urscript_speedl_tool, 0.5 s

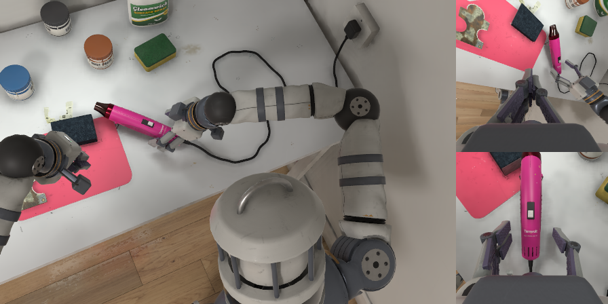R -6 1083 451, -49 86 14, 28 0 96, 78. L -169 928 315, 21 92 32, 59 -39 71, 0. Camera 1131, 13 93 34, 99 -14 0

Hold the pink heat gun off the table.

speedl(in_tool([0.001, 0.001, 0.042, 0.00, 0.01, 0.00]), a=5) # right
rq_move(89) # right
speedl(in_tool([0.000, 0.000, 0.000, 0.00, 0.00, 0.00]), a=5) # left
rq_move(255) # left
